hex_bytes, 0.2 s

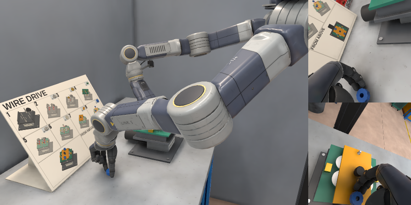R -39 349 869, -16 97 16, 70 22 -67, 28, tips 15 25 124, 24 68 125, 7 68 125, -10 40 66, -21 39 59. L -147 467 662, 5 99 -12, 40 -13 -91, 33, tips 15 -23 125, 24 -70 126, 6 -71 125, -10 -40 66, -22 -39 59. Base. Camera 486, 0 33 94, 100 0 0

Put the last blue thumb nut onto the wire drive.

800800800800800800CC78018328018007CD8008007CD800800800800800800800800800800800800800A86800800800800800800800800800800800800800800800800800800
